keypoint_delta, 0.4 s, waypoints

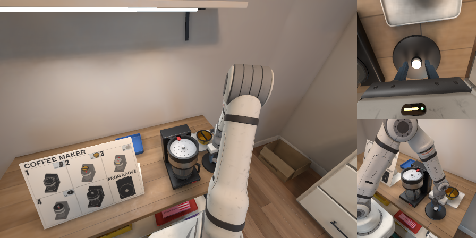R 214 687 498, 0 100 0, 95 0 31, 45. Base. Camera 731, 0 62 79, 100 0 0

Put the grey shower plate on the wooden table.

R488343496510501502490501496 B500500500
